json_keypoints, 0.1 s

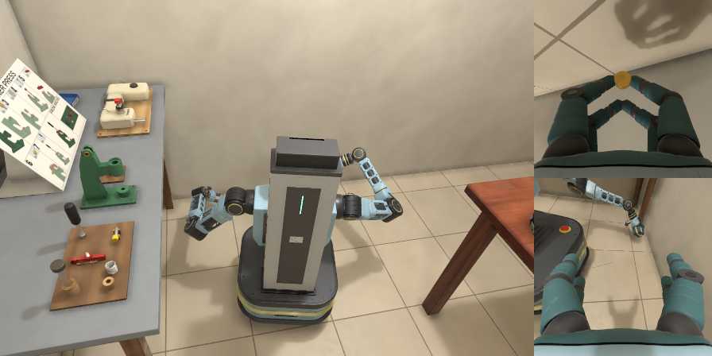R 420 -141 429, -7 89 -46, 98 16 15, 112, tips 19 -66 131, 19 66 131, -19 66 131, -19 -66 131. L 527 419 98, 66 -21 -72, 31 95 1, 15, tips 18 15 130, 19 -16 131, -19 -6 127, -19 4 127. Base. Camera -959 121 1574, 75 0 -66, 3 -100 4
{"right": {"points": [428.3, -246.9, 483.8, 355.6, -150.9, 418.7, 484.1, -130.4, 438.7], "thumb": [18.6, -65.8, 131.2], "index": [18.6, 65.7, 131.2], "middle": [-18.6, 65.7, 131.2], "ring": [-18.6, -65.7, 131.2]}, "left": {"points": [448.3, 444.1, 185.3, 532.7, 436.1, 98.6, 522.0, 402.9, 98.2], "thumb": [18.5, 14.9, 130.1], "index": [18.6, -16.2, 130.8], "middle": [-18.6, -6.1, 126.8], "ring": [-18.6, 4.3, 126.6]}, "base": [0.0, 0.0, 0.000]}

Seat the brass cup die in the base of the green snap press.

{"right": {"points": [428.3, -247.3, 483.6, 355.6, -151.2, 418.7, 484.1, -130.7, 438.6]}, "left": {"points": [467.0, 450.6, 239.1, 533.5, 417.9, 144.2, 522.2, 401.3, 144.1], "thumb": [18.5, -5.0, 121.1], "index": [18.6, 15.6, 113.8], "middle": [-18.6, 13.0, 115.6], "ring": [-18.6, -14.2, 115.4]}}
